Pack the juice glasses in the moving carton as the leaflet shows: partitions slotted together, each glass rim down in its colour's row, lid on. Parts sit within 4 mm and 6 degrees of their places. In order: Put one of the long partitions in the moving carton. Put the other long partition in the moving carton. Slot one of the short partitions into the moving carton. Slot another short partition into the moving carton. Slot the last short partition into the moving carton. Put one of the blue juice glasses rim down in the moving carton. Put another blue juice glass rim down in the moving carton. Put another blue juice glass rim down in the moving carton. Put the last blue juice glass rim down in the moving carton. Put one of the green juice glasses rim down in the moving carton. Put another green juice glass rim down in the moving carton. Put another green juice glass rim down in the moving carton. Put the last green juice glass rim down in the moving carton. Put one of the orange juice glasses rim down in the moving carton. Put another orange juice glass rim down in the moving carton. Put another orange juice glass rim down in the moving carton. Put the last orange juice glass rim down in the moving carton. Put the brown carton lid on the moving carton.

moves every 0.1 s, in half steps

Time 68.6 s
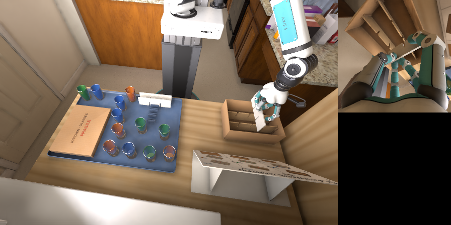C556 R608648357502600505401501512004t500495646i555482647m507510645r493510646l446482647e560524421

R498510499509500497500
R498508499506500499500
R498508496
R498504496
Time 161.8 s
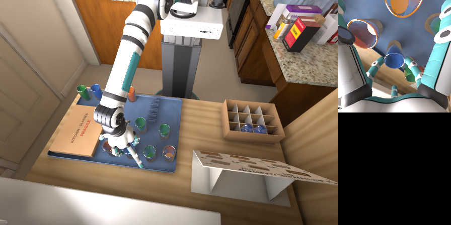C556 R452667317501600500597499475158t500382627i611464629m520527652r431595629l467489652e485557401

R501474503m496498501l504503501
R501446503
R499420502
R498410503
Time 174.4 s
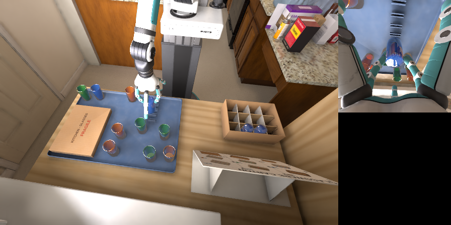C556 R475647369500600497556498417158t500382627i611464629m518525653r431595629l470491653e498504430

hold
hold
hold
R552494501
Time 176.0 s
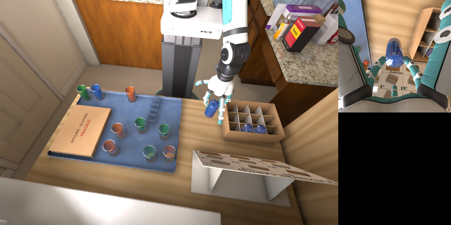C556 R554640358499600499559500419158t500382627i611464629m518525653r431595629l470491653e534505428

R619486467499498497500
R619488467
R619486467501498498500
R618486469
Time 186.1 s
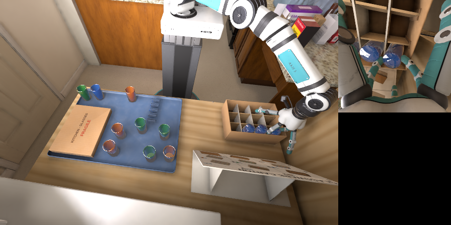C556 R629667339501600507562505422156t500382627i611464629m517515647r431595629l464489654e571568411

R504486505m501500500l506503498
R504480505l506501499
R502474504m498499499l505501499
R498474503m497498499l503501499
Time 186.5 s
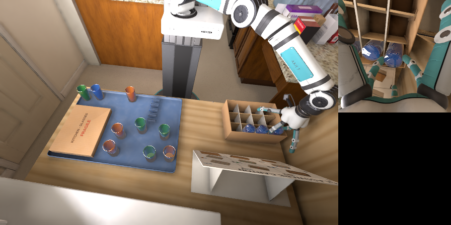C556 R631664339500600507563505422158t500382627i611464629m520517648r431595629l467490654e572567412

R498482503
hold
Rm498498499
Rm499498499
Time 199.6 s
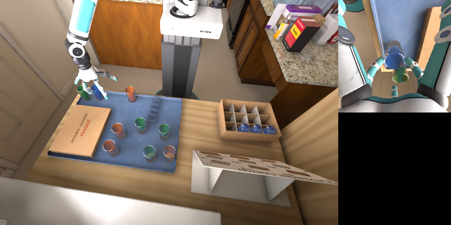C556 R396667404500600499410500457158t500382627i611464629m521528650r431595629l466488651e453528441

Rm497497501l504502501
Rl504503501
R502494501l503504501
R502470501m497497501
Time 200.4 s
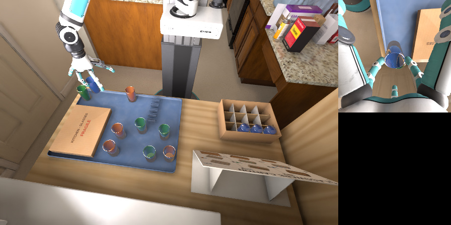C556 R396651404500600499410499457158t500382627i611464629m521528653r431595629l466490653e459518444

R477426465489500502500
R458478440482500502500
R445528421473500504500
R441550419472500505500
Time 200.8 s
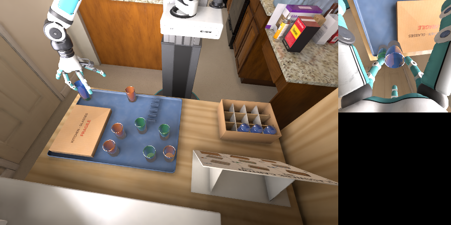C556 R386647389498599484410491458158t500382627i611464629m521528653r431595629l466490653e457521443

R450548428475500505500
R464536446481500504500
R476522464485500504500
R488508482
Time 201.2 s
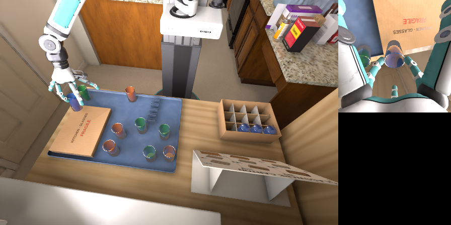C556 R378654378496596472410484459158t500382627i611464629m521528653r431595629l466490653e451533440

R498502496
hold
R502498504499500502500
hold
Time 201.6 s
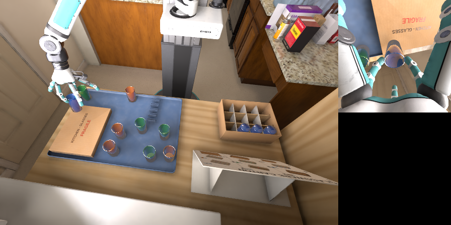C556 R378654378495596471410483459158t500382627i611464629m521528653r431595629l466490653e451534440

hold
R504508501
R507520500
R510522500
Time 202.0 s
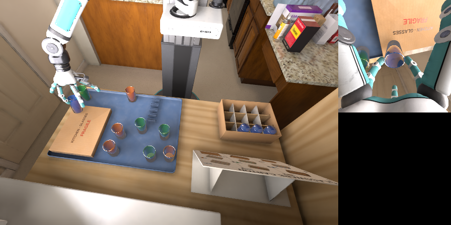C556 R378657378495596471410483459158t500382627i611464629m521528653r431595629l466490653e450535439

R512514501
R520506499
R531502497
R543502493
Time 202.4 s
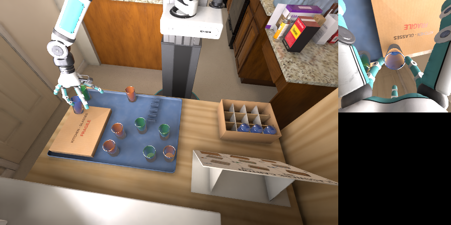C556 R383659377495596471410483459158t500382627i611464629m521528653r431595629l466491653e452534438

R549502492
R553508493504500498500
R554512491508500498500
R548518489511500498500
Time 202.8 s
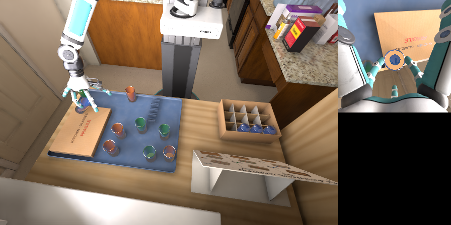C556 R394662375495597475410485459158t500382627i611464629m520528653r431595629l466491653e456531435

R542522492511500498500
R533526494511500498500
R528526495508500498500
R523526498500500500500
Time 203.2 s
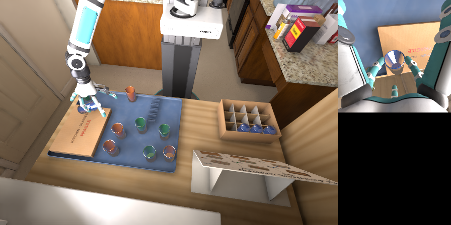C556 R401668373497598481410489458158t500382627i611464629m521527653r431595629l466491653e458533431

R519524501493500500500
R515520503493500500500
R509516501
R507510500
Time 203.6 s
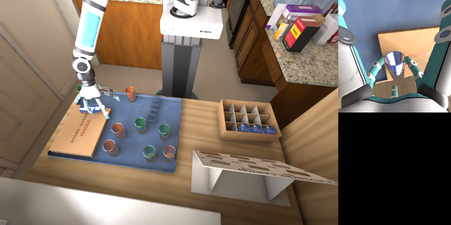C556 R403673373497597478410487458158t500382627i611464629m521527653r431595629l466491653e457534430

R504506501
hold
hold
hold
Rm502504499l496498499
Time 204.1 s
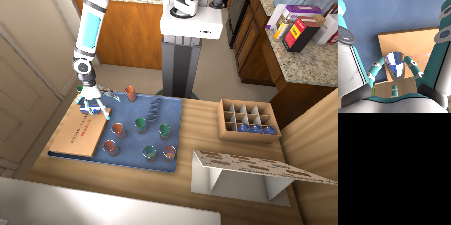C556 R404673373497597478410487458158t500382627i611464629m521527653r431595629l466491653e457535430

Rl496497499
hold
Rm502504499l496498499
Rm502504499l496498499
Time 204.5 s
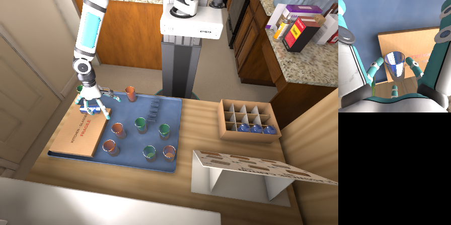C556 R404673373497597478410487458158t500382627i611464629m523532652r431595629l462488651e457535430

Rm503504499l496498499
Rm503503499l496498499
Rm503503499l496499499
Rm502503499l498499499
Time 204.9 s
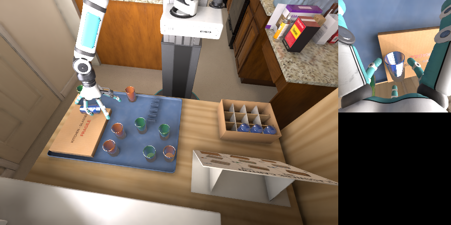C556 R404673373497597478410487458158t500382627i611464629m526535651r431595629l458486650e457535430

Rm501502499l499500499
Rm500501499l501500499
Rm500499499l501500499
R499498502m499499499l502500499
R479500503499494502500m499499499l502501499
R456502504499488502500m499499499l502501499
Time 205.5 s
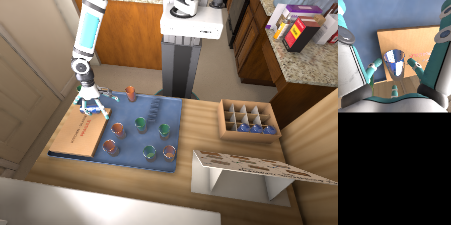C556 R401674373497597477411487456158t500382627i611464629m526535649r431595629l459487648e456536430

R439504505500484500500m499498499l502501499
R432504505502484501500m499498499l502501499
R445502503501486503500m499498498l501500499
R462500503499490502500
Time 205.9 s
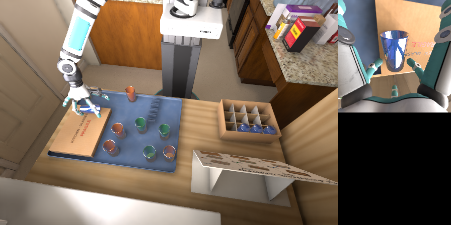C556 R388675374499597478417487446158t500382627i611464629m524533647r431595629l461487647e450545432

R482498502
hold
hold
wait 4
Rm497497501l504501501
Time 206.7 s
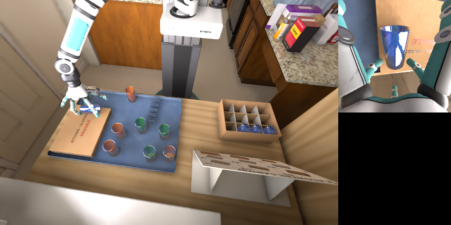C556 R386675374499597478417487445158t500382627i611464629m524533646r431595629l461487647e449547433

hold
Rm497497501l504502501
Rm498496501l504502501
Rm498496501l504502501
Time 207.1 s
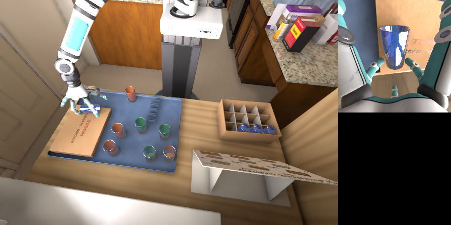C556 R386675374499597478417486445158t500382627i611464629m521529648r431595629l466489649e449547433

Rm498496501l504501501
Rm497497501l504501501
Rm497497501l504501501
Rm497497501l504501501
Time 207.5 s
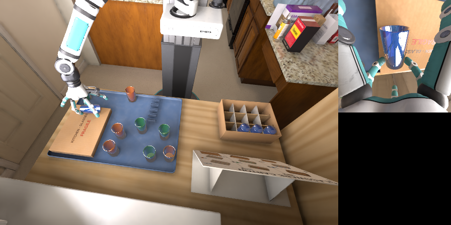C556 R386675374499597477417486445158t500382627i611464629m519526649r431595629l469490650e449546433

Rm497497501l504501501
hold
Rm496497501l504502501
Rl504503500
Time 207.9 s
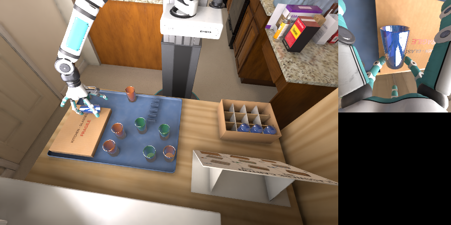C556 R386675374499597477417486445158t500382627i611464629m519526652r431595629l472490652e449546433

R502496501m496498500l504503500
R502494501m494496499l506504499
R504486501506498499500
R508478498510498500500
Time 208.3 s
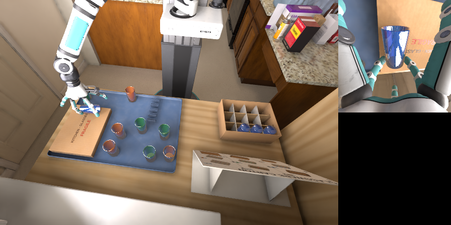C556 R386673374500598480418488444158t500382627i611464629m518526653r431595629l472491653e450546432

R515468496517498500500
R521462495524500500500
R527460496524500500500
R533460498522500500500
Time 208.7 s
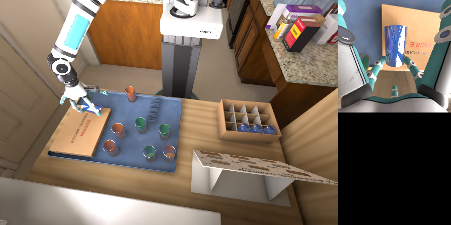C556 R390667373500600494418497443158t500382627i611464629m518527653r431595629l472491653e454543429

R539464500
R544470499504500501500
R549478502502500501500
R553484500501500503500
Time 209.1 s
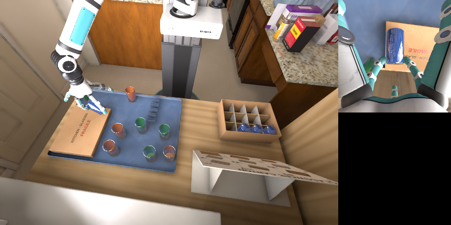C556 R400660373499600500418499443158t500382627i611464629m518527653r431595629l472491653e459535428

R553490500499500504500
R550496500501500506500
R545502501
R539506500501500503500
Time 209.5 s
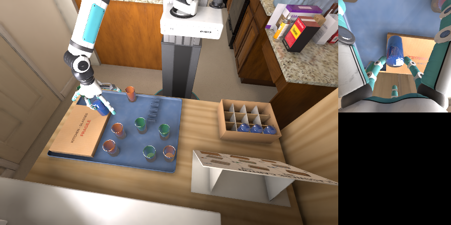C556 R410660373495600500418496443158t500382627i611464629m518527653r431595629l472491653e465529427

R526504501
R513498502
R505488503
R503476502
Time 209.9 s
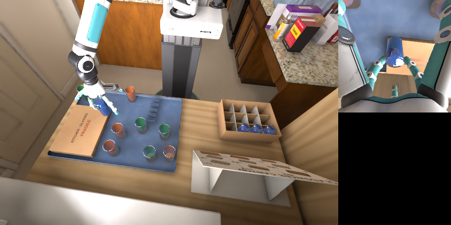C556 R413660373495600500418496443158t500382627i611464629m518527653r431595629l472491653e467527426

R502456501
R507442500500496500500
R535442502500480500500
R565454503500458500500
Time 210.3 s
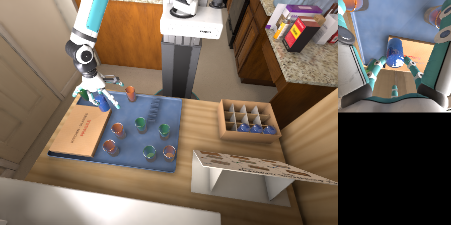C556 R416650372495600500422496438158t500382627i611464629m518527653r431595629l472491653e471520429

R594470503500438500500
R613486501502426501500
R621494503502422501500
R623494504500420500500
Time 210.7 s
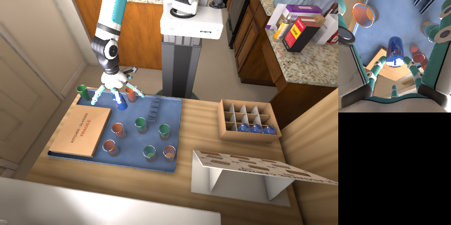C556 R442646373495600497471496404158t500382627i611464629m518527653r431595629l472491653e483510431

R623494504500420500500
R620494504500422500500
R620494501500422500500
R620494501500420500500
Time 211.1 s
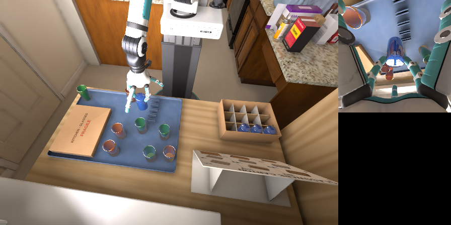C556 R469645373496600494530496405158t500382627i611464629m518527653r431595629l472491653e495503433

R621494500500420500500
R620494494500420500500
R619494489503420499500
R619494484503420499500
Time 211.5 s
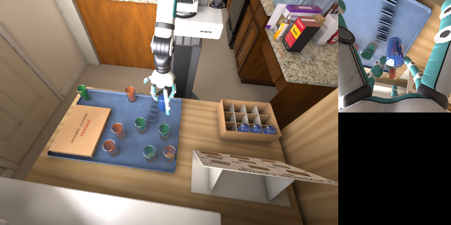C556 R492645371498600494575497433158t500382627i611464629m518527653r431595629l472491653e507500434

R618494479502420501500
R616494475502422501500
R615494469502422501500
R613494465503422499500
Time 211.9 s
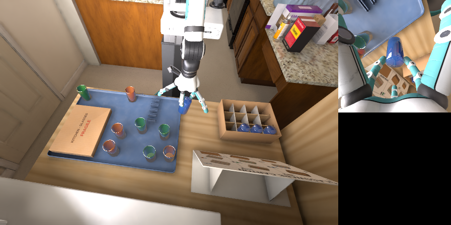C556 R521644364500600496600500495158t500382627i611464629m518527653r431595629l472491653e518501431

R612494463501422498500
R612494463500422500500
R612494460502422501500
R612494460502422501500
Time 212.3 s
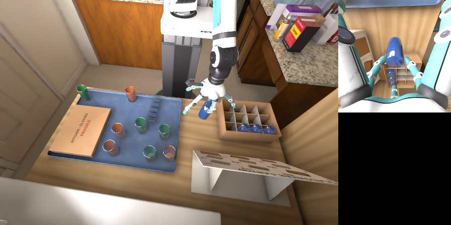C556 R546643355501600498586501552158t500382627i611464629m518527653r431595629l472491653e529505426

R612494460502422501500
R609494460502422501500
R601494465500428500500
R588494470501438498500
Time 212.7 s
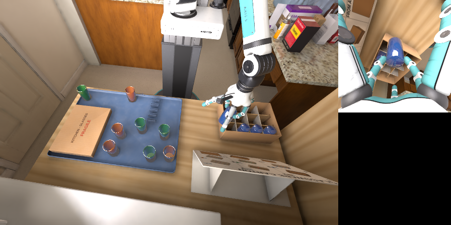C556 R566642348500600499550501587158t500382627i611464629m518527653r431595629l472491653e540513421

R565494479501454498500
R543494486500468500500
R522494493500484500500
hold
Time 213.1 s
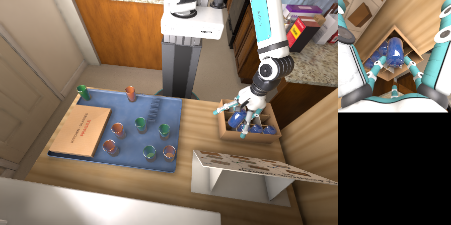C556 R577642344499600501526500597158t500382627i611464629m518527653r431595629l472491653e545517419

R497498501498500499500
hold
hold
hold
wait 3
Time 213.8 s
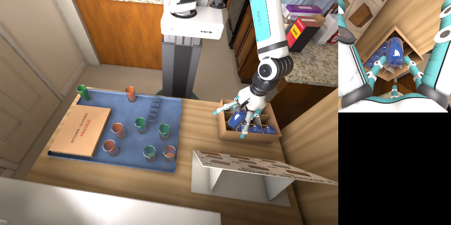C556 R577642344500600500526500597158t500382627i611464629m518527653r431595629l472491653e545517419

R495498504
hold
R495496504
hold
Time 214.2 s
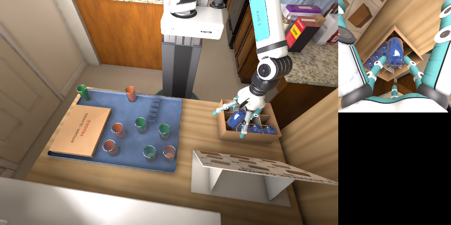C556 R577642344500600500526500597158t500382627i611464629m518527653r431595629l472491653e545517419

hold
R504506505
R508514506501500498500
R505522503
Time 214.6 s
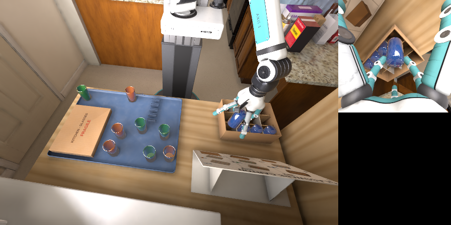C556 R578644344500600500526500597158t500382627i611464629m518527653r431595629l472491653e546518418

R499526502
R493526500
R491520496
R492508497
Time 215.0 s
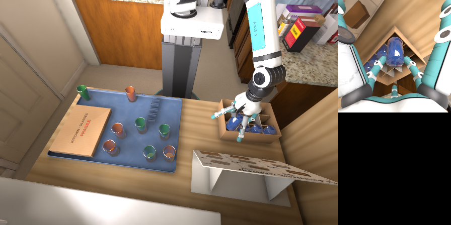C556 R577650344500600501526499597158t500382627i611464629m518527653r431595629l472491653e546521416

hold
hold
hold
hold
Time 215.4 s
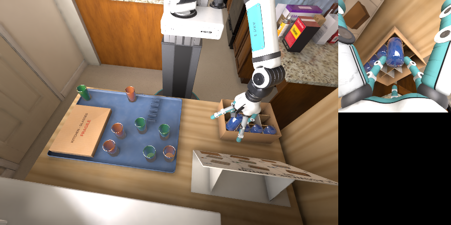C556 R577650344500600500526500597158t500382627i611464629m518527653r431595629l472491653e546521416

R497500501
R497502501499500502500
R497508501
R499512502
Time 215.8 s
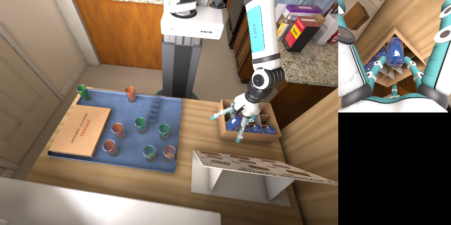C556 R577651343500600500526500597158t500382627i611464629m518527653r431595629l472491653e546522415

R499508502
hold
hold
hold
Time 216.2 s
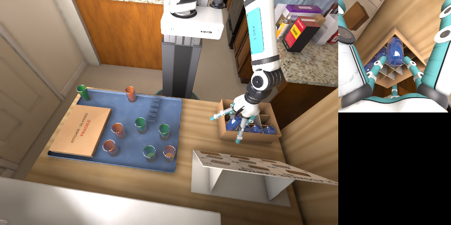C556 R577653343500600500526500597158t500382627i611464629m518527653r431595629l472491653e547523415

hold
R499514502
R499532502
R498544503501500498500
